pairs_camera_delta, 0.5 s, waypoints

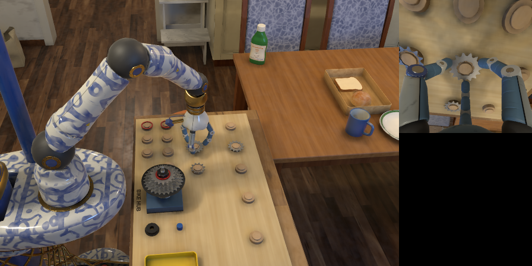R -15 38 1410, -2 76 65, 23 -63 74, 54, tips 0 -35 147, 30 17 147, -30 18 147. Base. Camera 995, 1 -75 -66

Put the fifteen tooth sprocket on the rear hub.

position x=+0 y=+1 z=+1 rotation rx=+0.0 ry=+0.1 rz=-0.1 grip=-3 thumb thumb_x=+0 thumb_y=+0 thumb_z=+0 index index_x=-4 index_y=-3 index_z=+0 middle middle_x=-1 middle_y=+0 middle_z=+0 | base forward=+0 left=+0 turn_left=+0.0
